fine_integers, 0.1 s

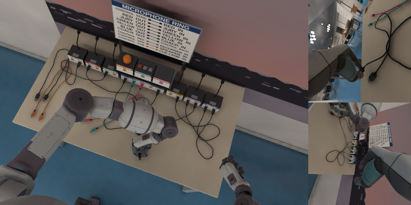R 503 -560 275, 62 -35 -70, 49 87 0, 21, tips 21 29 153, 22 86 155, 9 54 93. L 430 -128 49, -52 -9 -85, 39 -91 -14, 3, tips 19 -40 153, 25 -72 155, 9 -56 78. Base. Camera 218 -181 1477, 34 5 -94, 34 -94 7
50262,-56009,27516,5995,22895,-2475,2100,2140,2899,15282,2233,8635,15479,898,5444,9292,42957,-12796,4857,-29258,-6553,8514,306,1883,-4048,15343,2453,-7164,15513,896,-5623,7813,0,0,0

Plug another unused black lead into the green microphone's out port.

50203,-56044,27403,5999,22913,-2484,2123,2151,2878,15285,2209,8646,15475,896,5442,9298,43387,-12363,5266,-28958,-9209,8769,0,2283,-5447,14943,2653,-5964,15113,897,-5624,7799,0,-4,0
